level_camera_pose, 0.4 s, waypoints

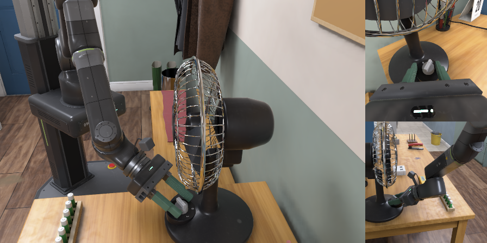R 0 535 542, 77 49 -40, -45 0 -89, 48. Camera 585, 0 50 87, 100 0 0
R500634386577549460455500411048

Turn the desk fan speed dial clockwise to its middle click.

R498634386577550461455500411048
